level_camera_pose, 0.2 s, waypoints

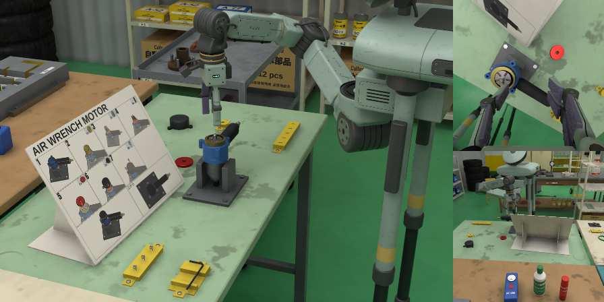R -44 711 1640, 0 100 0, -23 0 97, 72. Base. Camera 905, -1 45 89, 100 1 0
R489678660500600500477500597072 B500500500

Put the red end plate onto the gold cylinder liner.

R482684674500600500490500600072
